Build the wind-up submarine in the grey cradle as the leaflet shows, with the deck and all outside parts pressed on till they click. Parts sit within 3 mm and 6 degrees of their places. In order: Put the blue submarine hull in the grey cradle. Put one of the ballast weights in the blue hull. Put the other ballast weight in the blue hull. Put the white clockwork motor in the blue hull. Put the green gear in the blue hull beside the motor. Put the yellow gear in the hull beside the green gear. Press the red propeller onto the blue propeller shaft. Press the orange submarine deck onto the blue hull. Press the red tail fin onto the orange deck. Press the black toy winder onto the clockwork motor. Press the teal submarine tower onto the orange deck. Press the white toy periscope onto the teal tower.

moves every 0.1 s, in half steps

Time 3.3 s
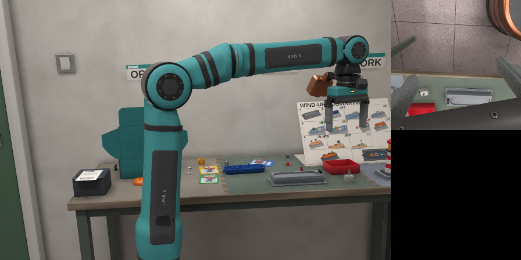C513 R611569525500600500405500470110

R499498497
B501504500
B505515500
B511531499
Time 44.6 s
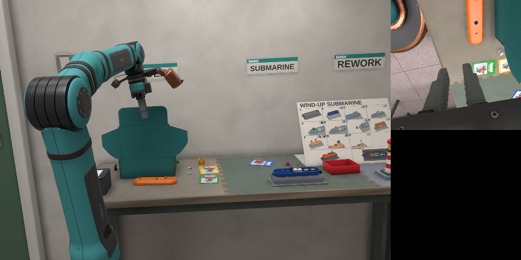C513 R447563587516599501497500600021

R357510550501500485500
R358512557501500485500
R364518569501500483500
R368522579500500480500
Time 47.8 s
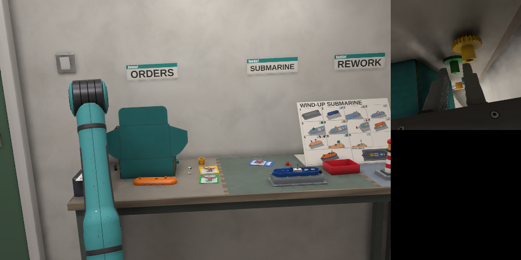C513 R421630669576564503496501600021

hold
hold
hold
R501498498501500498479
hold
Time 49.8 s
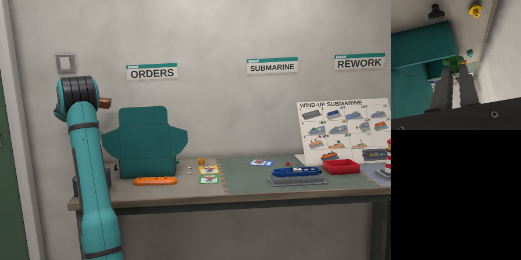C513 R394598657577564503496500600011

R454376405
R484384389
R509394378500502500500
R541412371
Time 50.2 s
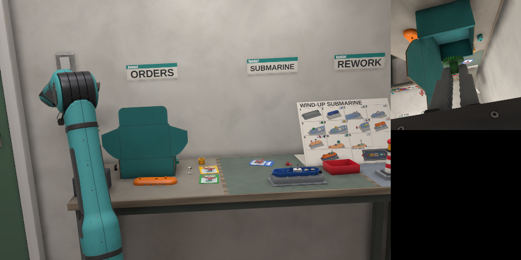C513 R388579641577564503497500600011

R566430370
R586448373
R603460376
R615470386
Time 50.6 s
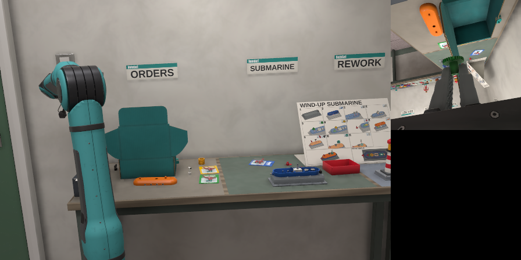C513 R400569620577564502497500600011

R625478393500502500500
R635484406
R639488415500502500500
R647492428
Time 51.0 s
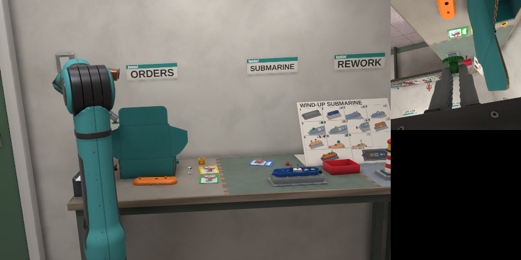C513 R421566604576564502498500600011

R651498436
R655502447
R648504457
R608502471
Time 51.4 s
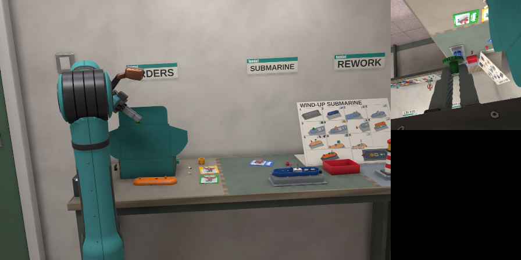C513 R446566595576565501498500600011

R560500484
hold
hold
hold
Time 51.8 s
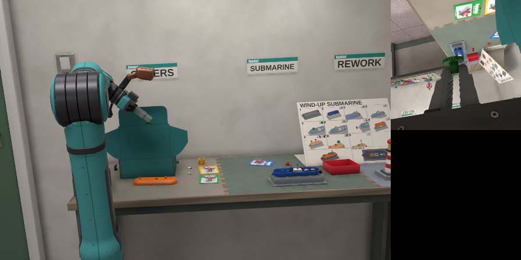C513 R453567593577564501498500600011

hold
R552504493
R603510489
R649514484
R662516485
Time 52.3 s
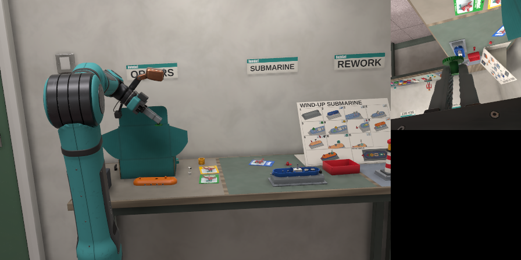C513 R463568592576565501498500600011

R663518492
R663520497
R665522502
R665524507
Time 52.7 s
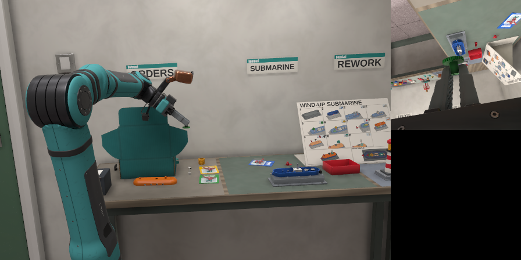C513 R489571591576565501498500600011

R664526509
R663530510
R662532508
R662536508
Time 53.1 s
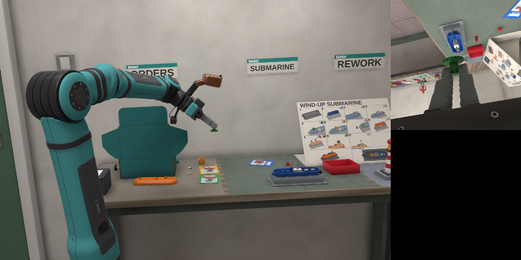C513 R518577593576565501498500600011

R660540507
R659544506
R657552505
R653558503
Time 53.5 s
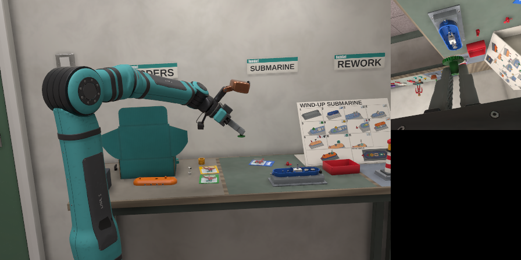C513 R544584595576565501498500600011

R648568499
R641578496
R629594488
R613608485
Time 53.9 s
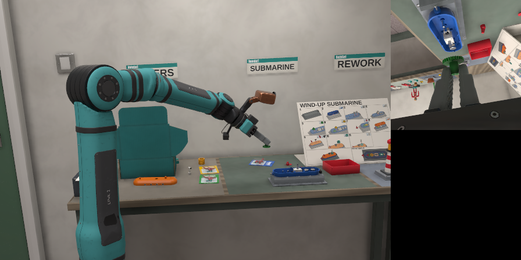C513 R568596594576565501498500600011

R586610481
R558604481
R530576483
R512546488
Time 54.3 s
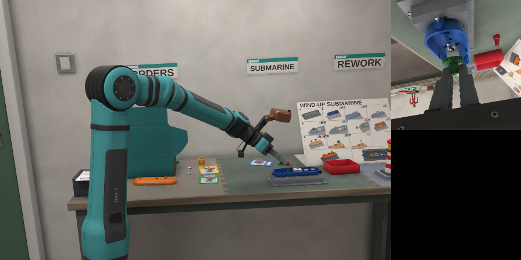C513 R579612592576564501498500600011

R503520495
hold
hold
hold
hold
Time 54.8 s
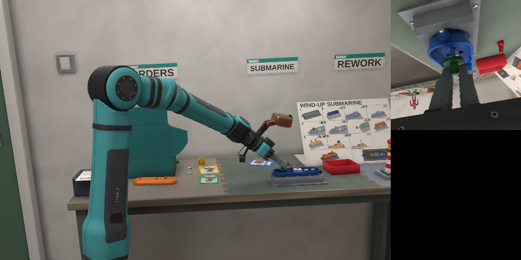C513 R580616591576564501498500600011

hold
hold
R498496499
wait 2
R499500497
R499504497
R499512497
R499518497
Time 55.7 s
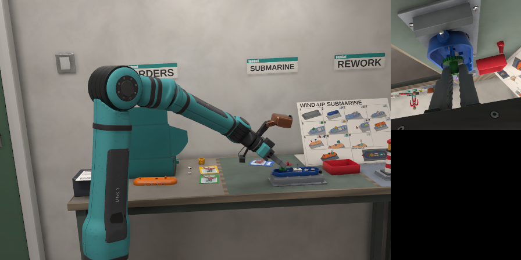C513 R580617591576564501498500600011

R499524497
R499524497
R499518497
hold
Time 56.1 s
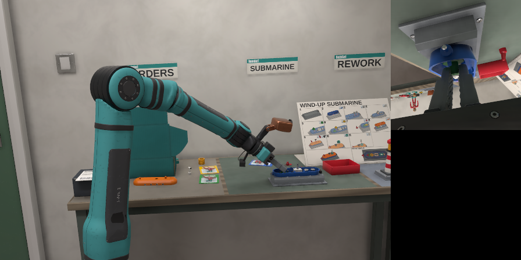C513 R580621591577564501498500600011

hold
hold
hold
R498498499500500500510
R498498499500500500507
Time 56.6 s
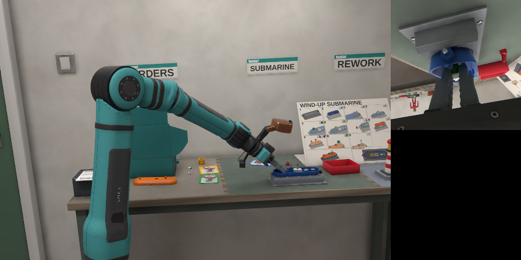C513 R580622591576564501498500600011

hold
hold
R499496497
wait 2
R486486498
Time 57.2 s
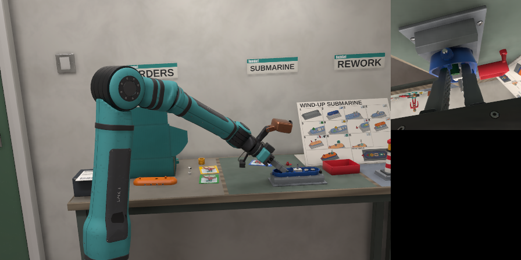C513 R580622591576564501498500600018

R472474498
R458462496
R451456497500498500500
R436448499498488504500
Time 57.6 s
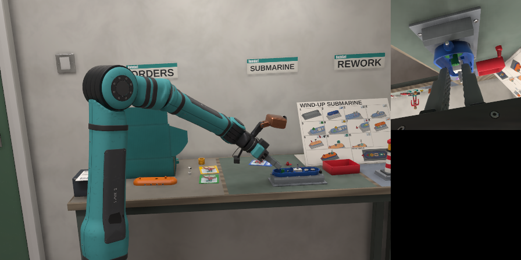C513 R574617591577564502498500600018

R418440501498476510503
R392426504498462514500
R374418505498452519500
R361414503497446521500
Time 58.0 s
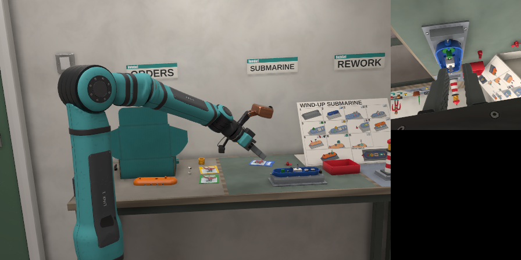C513 R557605592570570515477501597021

R355414503494442522500
R350418500492440521500
R346424498491438520500
R342428497491436520500
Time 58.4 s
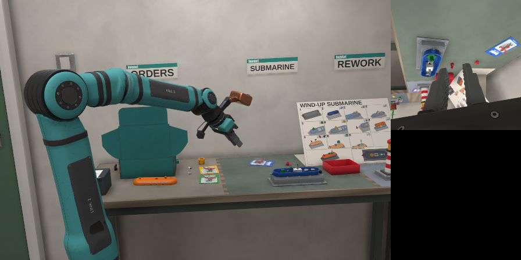C513 R533593592553578532447502585021

R339434495489436519500
R336440491488434516500
R334446486486432516500
R331454483485430513500
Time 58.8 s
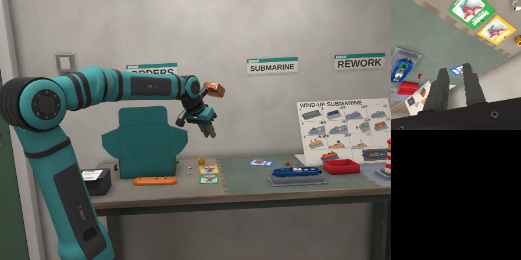C513 R510584591536584541423502564021

R330460480483428512500
R329470477484426510500
R329480473482424509500
R328488470483424508500
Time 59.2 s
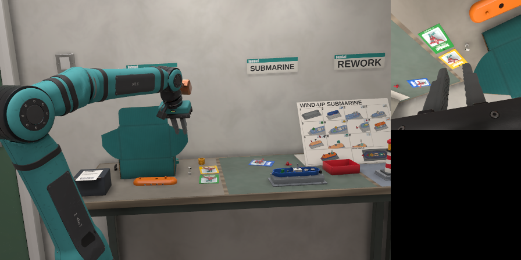C513 R479579588512590542403502523021

R328494470482422505500
R330498476481422502500
R331498483481422502500
R335494498480424500500
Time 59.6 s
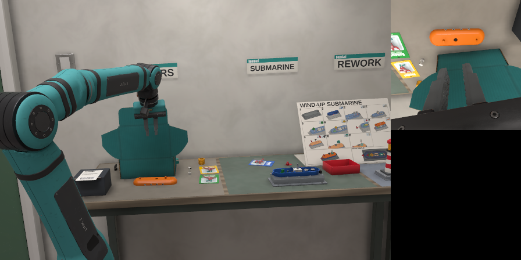C513 R451578584495594534402502479021

R339490513481426498500
R346486531480430495500
R351484549481432493500
R359478569480438491500
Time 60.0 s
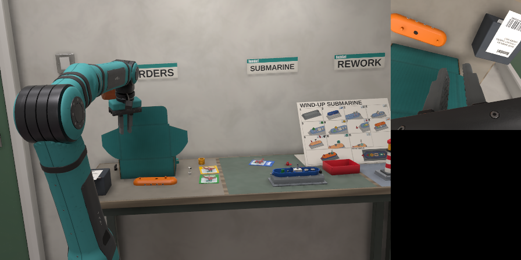C513 R426576589488597520418502443021

R371474587481442489500
R383470604484448488500
R396468617486454487500
R410466626486460487500
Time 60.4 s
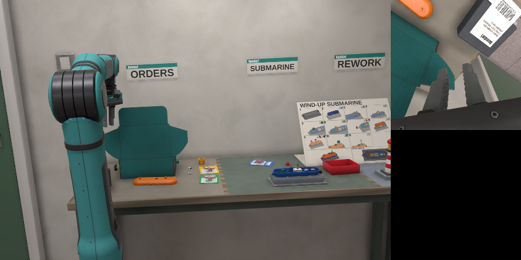C513 R408571606491599508438501422021

R420468633487464485500
R432478640488464483500
R441492645489460481500
R455518647491452478500
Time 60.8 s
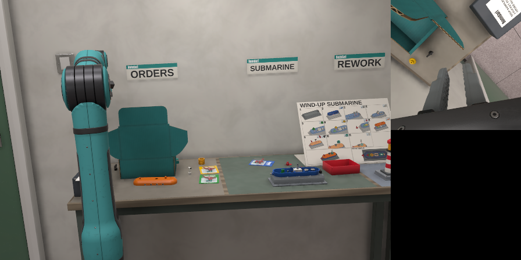C513 R397568629500600500456500410021

R468544644490446475500
R485572636493440472500
R499594625494436471500
R514612611498434471500
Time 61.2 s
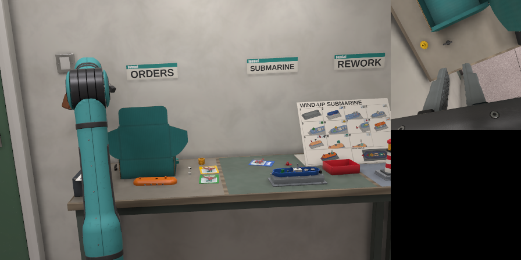C513 R394580651516599498489500401021

R525622598500434471500
R533632586503436475500
R538636575505438476500
R543640564506442478500
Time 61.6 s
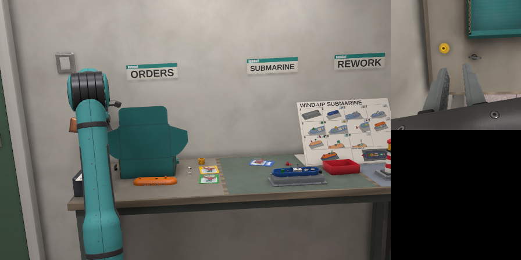C513 R398599664528596506521500402021

R543636555508444479500
R540616543508454484500
R532590531508464488500
R521552516505478494500
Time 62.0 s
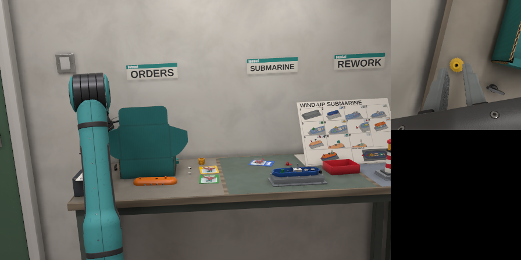C513 R405621673535592519549500413021

R510524507
hold
hold
hold
R506514501
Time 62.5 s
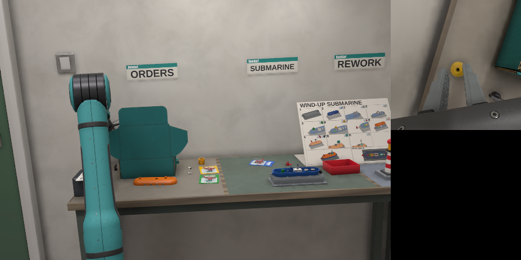C513 R406623673535591521551500414021

R513528506
R516540508
R516538508
R512526503
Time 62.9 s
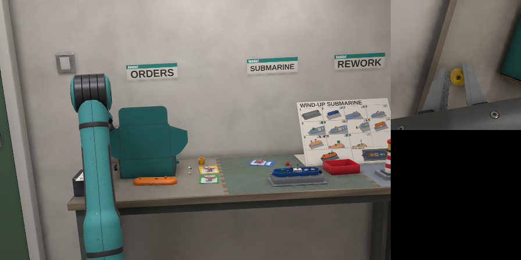C513 R408629675535592520551500414021

hold
hold
hold
R498496499502500501479
hold
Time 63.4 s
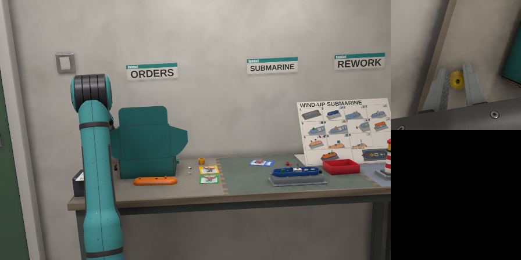C513 R409630675535591521551500414012

hold
hold
R501498498
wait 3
R495486496
R493472492
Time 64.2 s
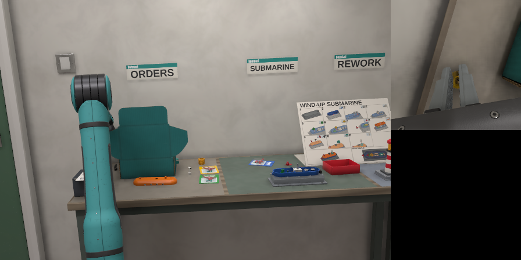C513 R408629675534591521551501414010

R490444484500506500500
R489418477500512500500
R489386466498518499500
R490362460498524499500
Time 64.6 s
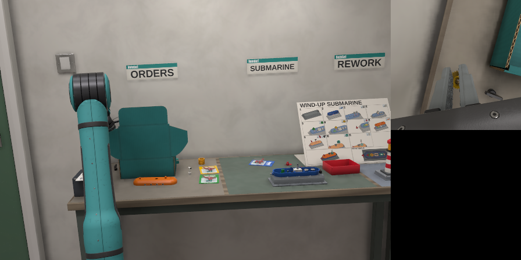C513 R407616671536592519545500411010

R497346454500526500500
R506342454500528500500
R522344453501526498500
R536346453501526498500
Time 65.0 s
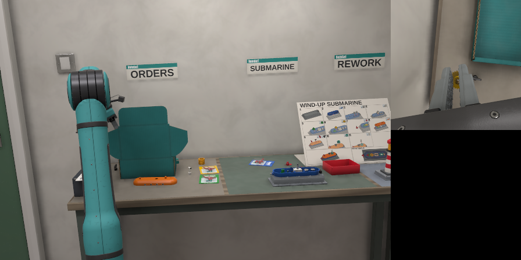C513 R408591664538592513532500405010

R559356455498526499500
R580366456500524500500
R606390462498520499500
R627412465501514498500
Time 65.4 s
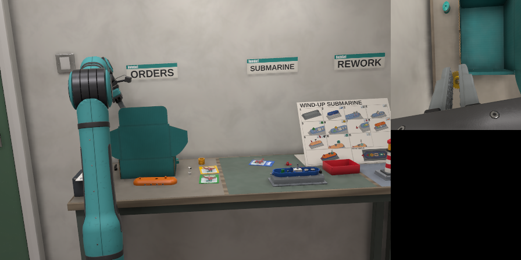C513 R421570657539592508519500402010

R643436468501510498500
R651450465501508498500
R654462460500508500500
R654468455
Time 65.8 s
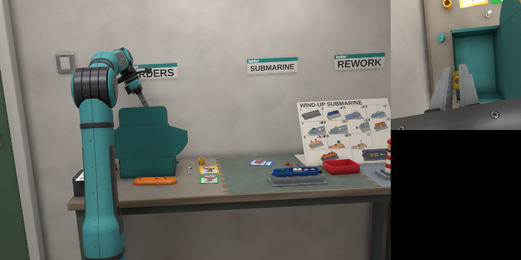C513 R442563653540592506515500401010

R654470449501506498500
R653474446499506497500
R652476441499506497500
R650478440499506497500
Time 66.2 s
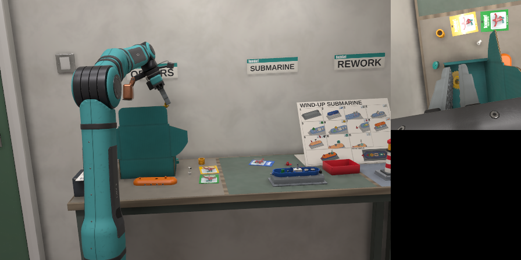C513 R470558643540592505512500401010

R649478437501506498500
R648480435
R648480430501504498500
R648482430500504500500
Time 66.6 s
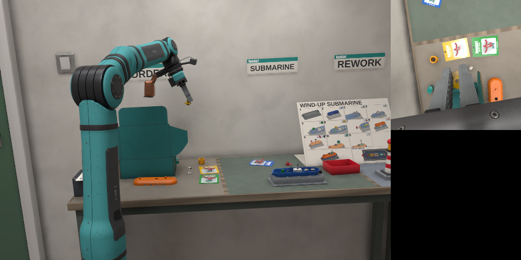C513 R494555633540592504509500400010

R648482430498506499500
R648484430498506499500
R647486428499506497500
R647488428
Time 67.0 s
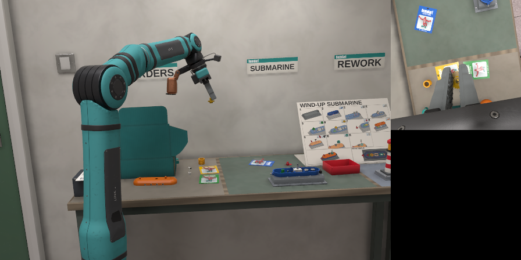C513 R518553622540592502506500400010

R647494428501504498500
R647502428501504498500
R647512428501506498500
R646524429
